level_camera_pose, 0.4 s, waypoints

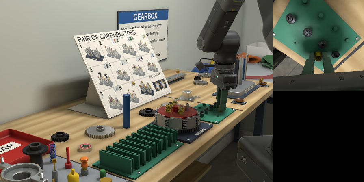R 302 373 1220, 0 100 0, -20 0 98, 19. Base. Camera 394, 0 26 97, 100 -1 0
R576593555500600500480500598019 B500500500

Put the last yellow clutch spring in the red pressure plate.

R576593555499600500481500598007 B500500501
